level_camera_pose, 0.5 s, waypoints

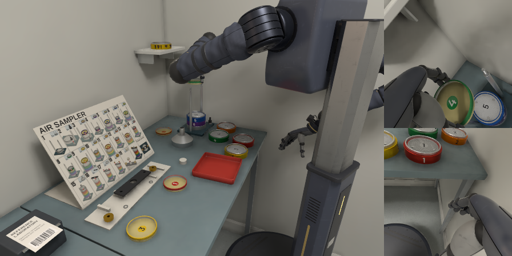R 477 585 1067, -25 93 -28, -59 8 81, 96, tips 15 -12 123, 21 106 124, 4 106 125, -13 107 122, -28 104 102. L 15 283 1292, 0 100 -1, 70 -1 -72, 82, tips 15 0 124, 24 -96 125, 7 -97 125, -10 -43 55, -22 -42 51. Camera 572, 0 40 92, 100 1 0
R619646517475593472441508581096t500500500i500500500m500500500r500500500l500500500 L504571573500600499570499428082t500500500i500500500m500500500r500500500l500500500

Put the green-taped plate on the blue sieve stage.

L506600579500600500570500429067t500486501i499507501m500507500
